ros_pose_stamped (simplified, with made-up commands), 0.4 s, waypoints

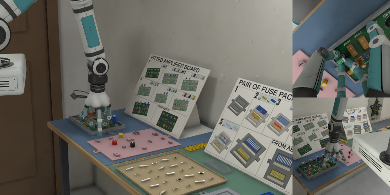R 432 213 29, -3 7 -100, 95 30 -1, 17, tips 0 -17 146, 90 -29 145, 9 13 145, -9 13 145, -91 -30 145. Base. Camera 228 -1583 650, 21 94 -27, 98 -22 0
pose: {position: {x: 0.4315, y: 0.2126, z: 0.0290}, orientation: {x: -0.591, y: -0.806, z: -0.020, w: 0.033}}
gripper: {position: 0.0170}
thumb: {thumb_x: 0.0000, thumb_y: -0.0175, thumb_z: 0.1458}
index: {index_x: 0.0895, index_y: -0.0289, index_z: 0.1449}
middle: {middle_x: 0.0085, middle_y: 0.0134, middle_z: 0.1451}
ring: {ring_x: -0.0091, ring_y: 0.0133, ring_z: 0.1453}
little: {little_x: -0.0912, little_y: -0.0299, little_z: 0.1446}
base: {forward: 0.0000, left: 0.0000, turn_left: 0.000}

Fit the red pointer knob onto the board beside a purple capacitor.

pose: {position: {x: 0.4359, y: 0.1996, z: 0.0514}, orientation: {x: -0.541, y: -0.840, z: -0.019, w: 0.030}}
gripper: {position: 0.0245}
thumb: {thumb_x: 0.0000, thumb_y: -0.0204, thumb_z: 0.1468}
index: {index_x: 0.1093, index_y: -0.0355, index_z: 0.1318}
middle: {middle_x: 0.0115, middle_y: 0.0164, middle_z: 0.1461}
ring: {ring_x: -0.0121, ring_y: 0.0163, ring_z: 0.1463}
little: {little_x: -0.1094, little_y: -0.0352, little_z: 0.1325}
base: {forward: 0.0002, left: 0.0000, turn_left: 0.000}
